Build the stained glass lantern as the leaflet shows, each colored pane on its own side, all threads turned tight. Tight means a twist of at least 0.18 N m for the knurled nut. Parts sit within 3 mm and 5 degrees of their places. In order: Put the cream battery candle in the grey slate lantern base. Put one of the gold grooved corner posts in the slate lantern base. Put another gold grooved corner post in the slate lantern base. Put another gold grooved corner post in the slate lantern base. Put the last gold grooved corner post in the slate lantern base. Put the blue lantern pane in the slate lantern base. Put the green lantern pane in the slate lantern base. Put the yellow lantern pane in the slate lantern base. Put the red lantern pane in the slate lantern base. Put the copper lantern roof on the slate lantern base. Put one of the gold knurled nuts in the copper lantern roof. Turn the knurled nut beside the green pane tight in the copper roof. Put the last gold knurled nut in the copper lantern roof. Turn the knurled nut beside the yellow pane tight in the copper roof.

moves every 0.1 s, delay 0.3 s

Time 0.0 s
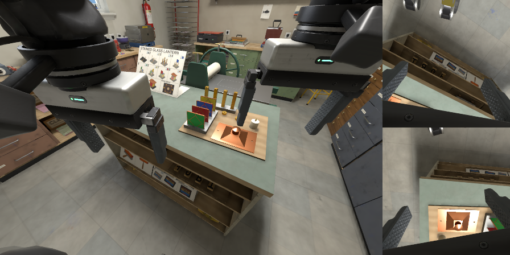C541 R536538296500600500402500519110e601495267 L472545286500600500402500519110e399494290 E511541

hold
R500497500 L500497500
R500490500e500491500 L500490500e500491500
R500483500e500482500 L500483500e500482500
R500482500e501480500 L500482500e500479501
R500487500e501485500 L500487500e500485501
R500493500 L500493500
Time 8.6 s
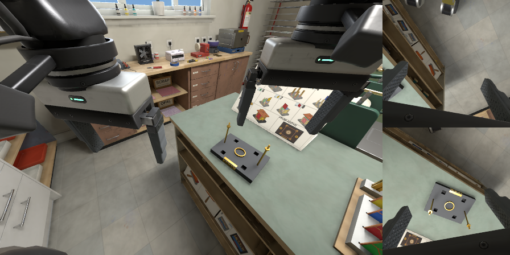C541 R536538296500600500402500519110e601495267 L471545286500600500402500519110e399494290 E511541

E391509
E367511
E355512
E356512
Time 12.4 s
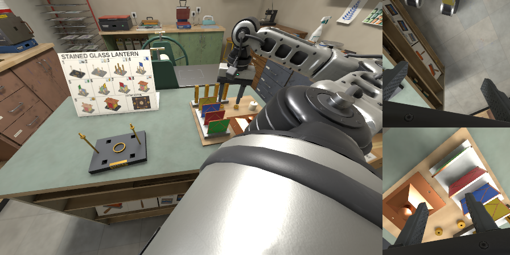C547 R537574357500600499403500526056e594535316 L437543232500600500440500420110e402492169 E447547

R541520534501517500500e498500504
R541519534500516500500e496502507
R540519533500514499500e494501510
R537518533501513499500e491501515
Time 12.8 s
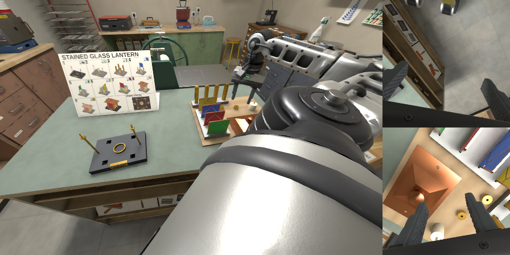C547 R555583372500600500414500551056e596533312 L437543232500600500440500420110e402492169 E447547

R533516529501511500500
R528513525501509500500
R522510520501506500500
R516507516
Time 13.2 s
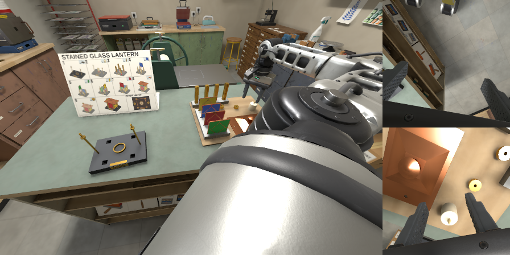C547 R574592387500600499429501570056e592534318 L437543232500600500440500420110e402492169 E447547

R508504509
R502501504
hold
hold
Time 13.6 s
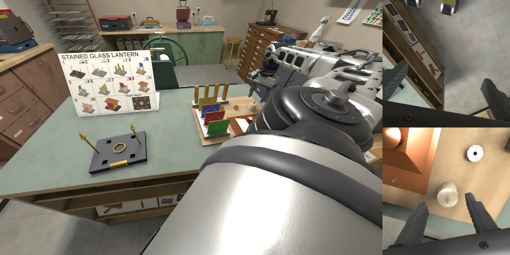C547 R583596394499600499434500576056e589533323 L437543232500600500440500420110e402492169 E447547

hold
hold
R499500500
hold
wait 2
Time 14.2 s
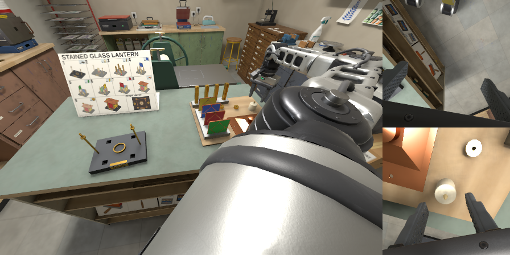C547 R583596394500600500434500575056e589533323 L437543232500600500440500420110e402492169 E447547

R500507500
R500514499
R501518499
R501518499
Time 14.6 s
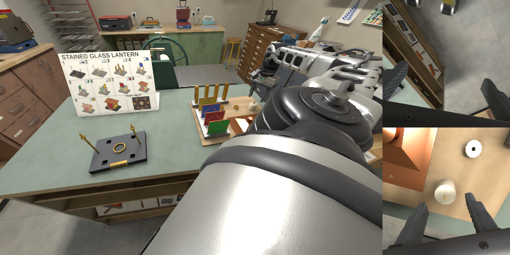C547 R583596394500600500434500575056e589533323 L437543232500600500440500420110e402492169 E447547

R500517500e498505502
R500515500
R500513500
R500510500
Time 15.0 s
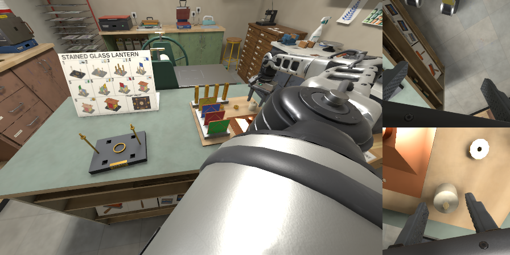C547 R583603394500600500434500575056e589534323 L437543232500600500440500420110e402492169 E447547

R500505500
hold
R500500500
R500500500500500500460
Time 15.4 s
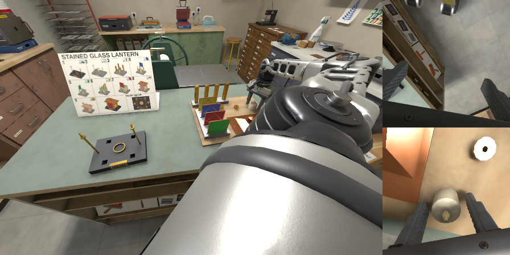C547 R583608394500600500434500575056e588535324 L437543232500600500440500420110e402492169 E447547

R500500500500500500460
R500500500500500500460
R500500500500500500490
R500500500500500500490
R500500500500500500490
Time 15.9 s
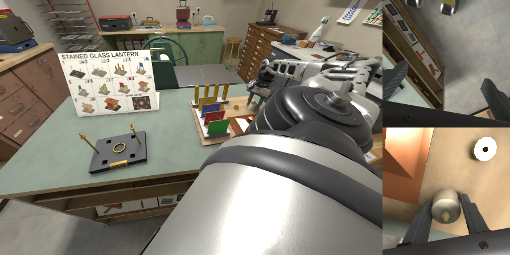C547 R583608394500600500434500575036e588535324 L437543232500600500440500420110e402492169 E447547

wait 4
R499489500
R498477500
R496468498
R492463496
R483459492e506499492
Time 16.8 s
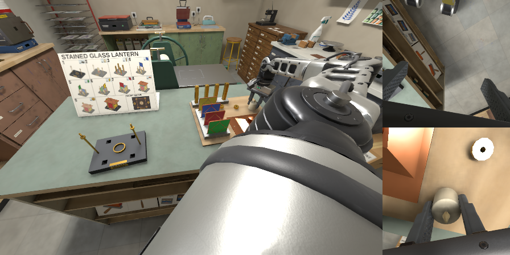C547 R583605394500600500434500575036e588534324 L437543232500600500440500420110e402492168 E447547

R474459489e505500493
R465463485500501500490e504499494
R459470482499502499490e502497497
R454478480499501500490e500498500
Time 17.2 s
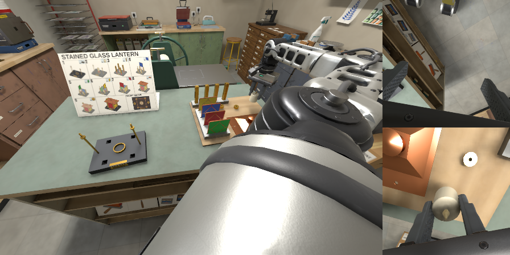C547 R577589392500600500434499575036e591533321 L437543232500600500440500420110e402492169 E447547

R451485479499501500500e497502504
R449490479
R449493478500501501500
R449494478500502501500
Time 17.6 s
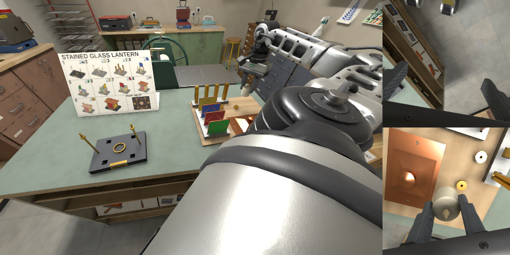C547 R557577383501600500436500577036e591533320 L437543232500600500440500420110e402492169 E447547

R449493478
R448493478499501500500
R449493478499501500500
R449493478500502500500
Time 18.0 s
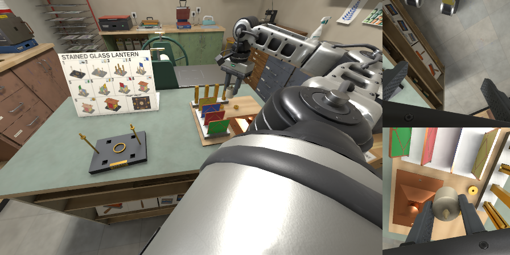C547 R538574375500600501438500578036e589532323 L437543232500600500440500420110e402492169 E447547

R449493478500502501500
R449494478500502501500
R450493479
R450493479500502500500
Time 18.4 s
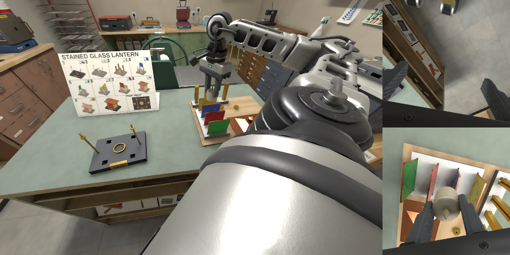C547 R516571365501600501439500579036e581530332 L437543232500600500440500420110e402492169 E447547

R450493478
R449493478500502501500e456491519
R449493478e455487516
R450492479500502500500e451490514
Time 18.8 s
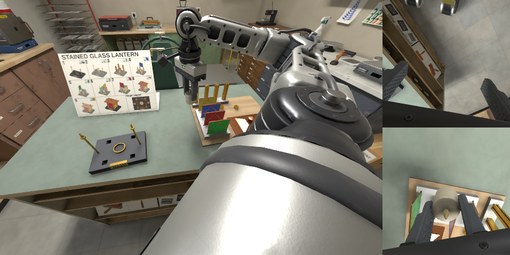C547 R494568356501600500441500581036e566528343 L437543232500600500440500420110e402492169 E447547

R450493478e448491510
R449494478500501501500
R450493479500502501500
R450494478
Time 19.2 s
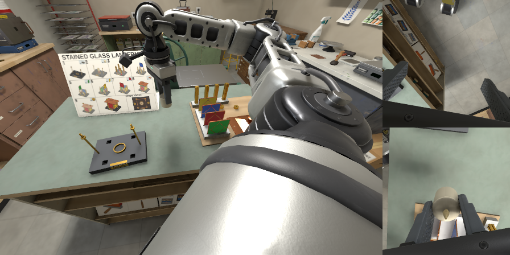C547 R470565345501600500444500583036e540523351 L437543232500600500440500420110e402492169 E447547

R450499478500501500500
R450507479500503501500
R453516480500504501500
R460528483
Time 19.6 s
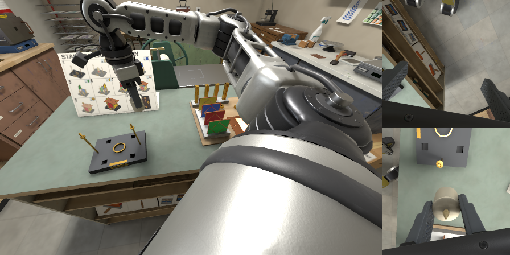C547 R451562336501600500445500584036e523520351 L437542232500600500440500420110e402492169 E447547

R467539486
R476546490
R484548494
R491544497
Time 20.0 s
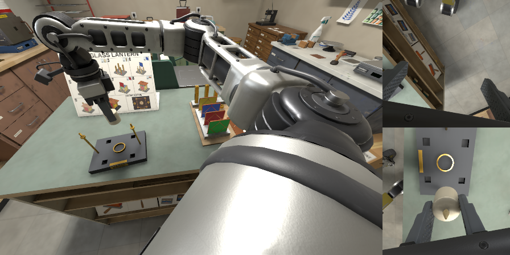C547 R431573328501600500448501586036e500524346 L437542232500600500440500420110e402492169 E447547

R495539498
R498531499
R499523500
R500512501
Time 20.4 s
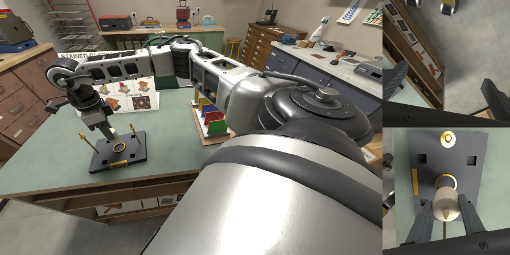C547 R426590325500600500448500586036e496530344 L437542232500600500440500420110e402492169 E447547

hold
hold
hold
hold
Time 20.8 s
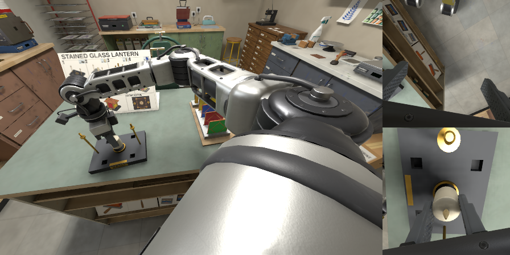C547 R425598325500600500448500586036e495535343 L437542232500600500440500420110e402492169 E447547

hold
hold
R500499499
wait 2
R500500500
hold
R500502500
R500504500499500500500
R500505500
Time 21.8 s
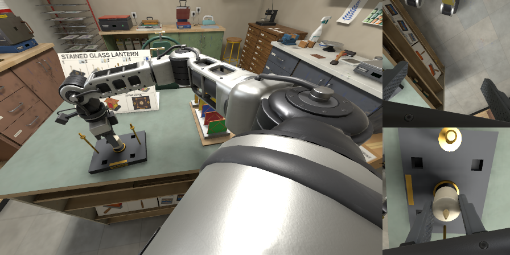C547 R425598325500600500448500586036e495535343 L437542232500600500440500420110e402492169 E447547

R500505500e500498500
R500505500
R500505500
R500506500
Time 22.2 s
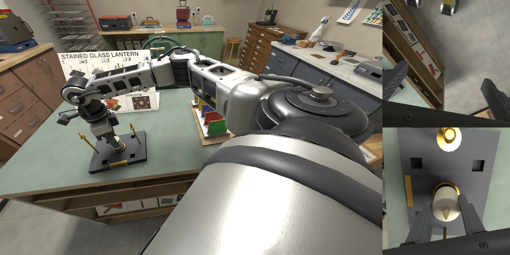C547 R425599325500600499448501586036e495536343 L437542232500600500440500420110e402492169 E447547

R500505500
R500505499
R500505500
R501505500500500500514
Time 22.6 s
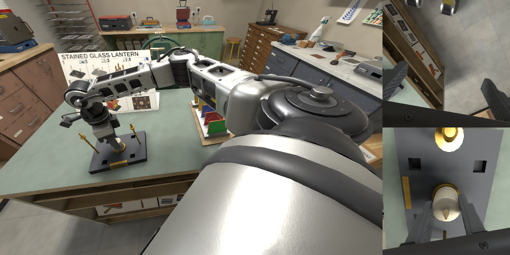C547 R425602325500600499448501586036e495536343 L437543232500600500440500420110e402492169 E447547

hold
hold
hold
hold
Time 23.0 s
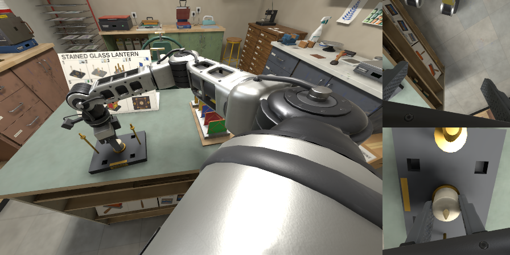C547 R425603325500600499448501586036e495537343 L437543232500600500440500420110e402492169 E447547

hold
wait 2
R499489500500500501500
R499477500
R500466501
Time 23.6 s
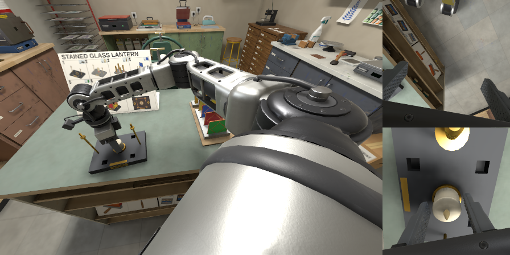C547 R426604325500600499448501586050e495537343 L437543232500600500440500420110e402492169 E447547

R502461502501500500483
R508456508500498500500
R516455515500496500500
R525463525500492500500
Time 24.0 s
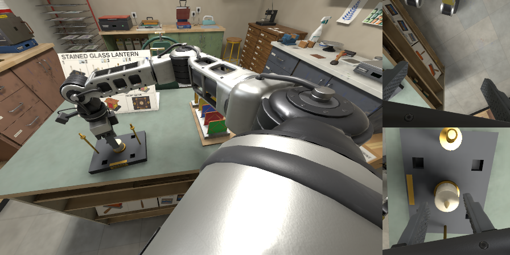C547 R425595325499600499448500586050e496533344 L437543232500600500440500420110e402492169 E447547

R533473531500487499500
R537484536500484499500
R539492538500483500500
R540498539500482500500
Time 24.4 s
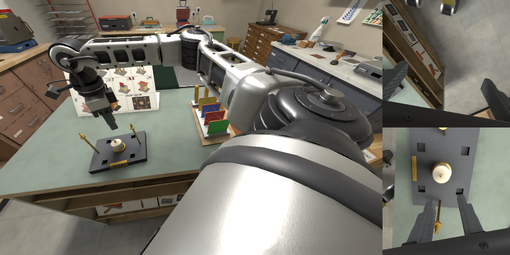C547 R434576333498600500441499581033e507525349 L437543232500600500440500420110e402492169 E447547

R540501539500480499500
R540502539500479499500
R540502539500479499500
R541502539500479499500e535499498
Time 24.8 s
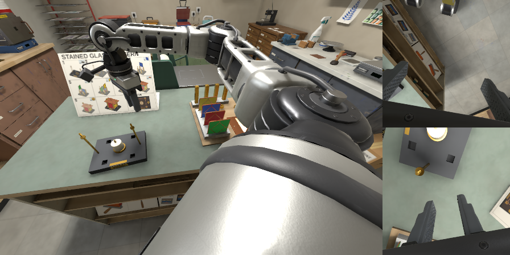C547 R451573350499600500422499562033e525525352 L437543232500600500440500420110e402492169 E447547

R540502539500479500500
R540502538500479500500
R540503538501479500500
R540503539501480500500
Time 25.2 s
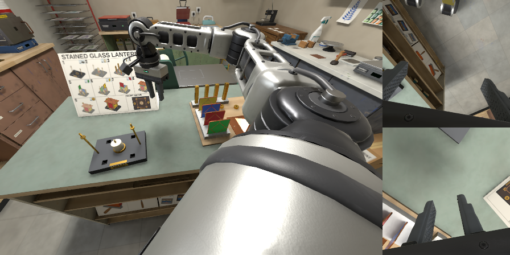C547 R468574367500600499407500535033e540526351 L437543232500600500440500420110e402492168 E447547

R540503539500481499500
R539503538500482499500
R537504536501484500500
R533505532501487500500
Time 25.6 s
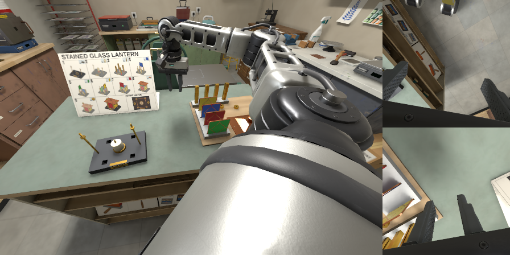C547 R483575381499600500400499510033e548527350 L437543232500600500440500420110e402492169 E447547

R527506526500489500500
R520508520500493500500
R514509514
R508506507
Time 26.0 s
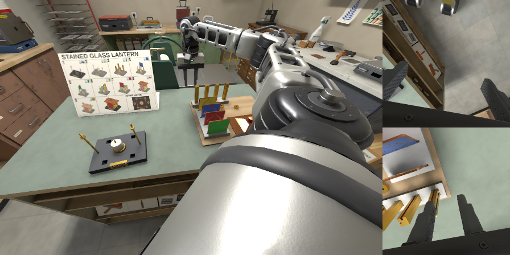C547 R499577396500600500401500487033e553528349 L437543232500600500440500420110e402492169 E447547

hold
hold
hold
hold
